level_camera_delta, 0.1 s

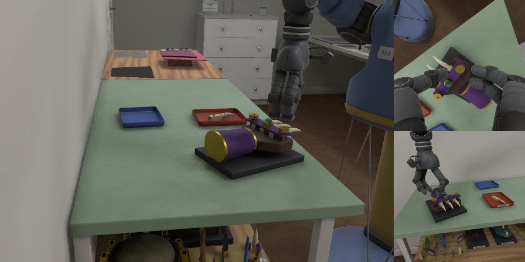R 223 280 896, 0 100 1, -45 1 -89, 47, tips 0 -36 165, 15 33 162, -15 33 162. Camera 1225, 1 34 94, 100 -3 0

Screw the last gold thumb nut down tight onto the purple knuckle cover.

R499510499500467500489t500505493i500492498m500492498
